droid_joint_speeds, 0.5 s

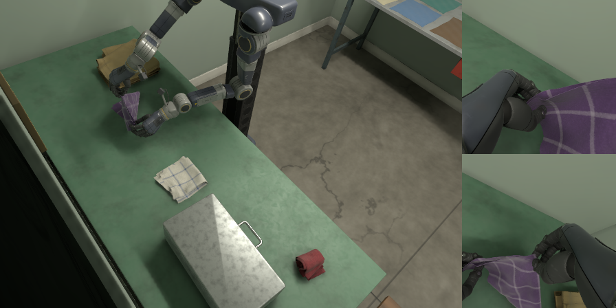R joints -1 53 -47 83 1 -107 61, 560 -41 1015, 0 -7 -100, 92 -38 3, 0, tips 16 47 121, 22 60 125, 4 53 123, -13 52 122, -27 54 110. L joints 97 -8 -108 87 -8 -21 72, 568 32 890, 54 -70 -47, -79 -61 0, 0, tips 16 -45 121, 21 -59 125, 4 -60 123, -12 -59 122, -27 -61 109. Torso joints 636. Base. Camera 946 981 2041, -44 -40 -80, -76 64 10

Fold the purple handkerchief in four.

[0.00, 0.00, 0.00, 0.00, 0.00, 0.00, 0.00, 1.00, 0.000, 0.000, 0.000, 0.000, 0.000, 0.000, 0.000, 0.000, 0.000, 0.000, 0.000, 0.000, 0.000, 0.000, 0.000, 0.00, 0.00, 0.00, 0.00, 0.00, 0.00, 0.00, 1.00, 0.002, -0.007, -0.003, 0.000, 0.005, -0.002, 0.001, 0.006, -0.002, 0.000, 0.004, 0.000, 0.000, 0.007, 0.000, 0.000, 0.000, 0.000, 0.000]
